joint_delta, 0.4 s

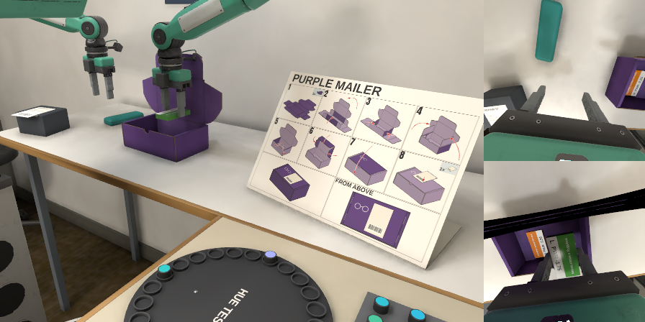R joints 77 22 -116 109 67 -66 100, 430 -49 126, 0 0 -100, -9 -100 0, 49. L joints 61 57 -93 116 62 -72 54, 451 275 137, 0 0 -100, -15 -99 0, 75. Torso joints 884. Base. Camera -361 -737 398, 80 46 -38, 50 -86 1

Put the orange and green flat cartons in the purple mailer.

R433465475407455549484498 L528473510344574525349500 T501 B500500500
